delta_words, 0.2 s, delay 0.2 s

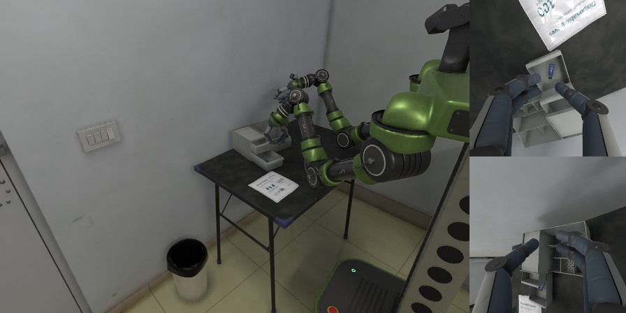R 223 481 1457, -71 64 29, 67 50 54, 26, tips 0 -23 145, 12 21 147, -12 21 146. L 170 594 1167, -8 99 14, -99 -7 -9, 22, tips 0 20 146, 12 -19 147, -12 -19 146. Camera 1486, -2 50 87, 100 4 0

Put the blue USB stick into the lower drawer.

done
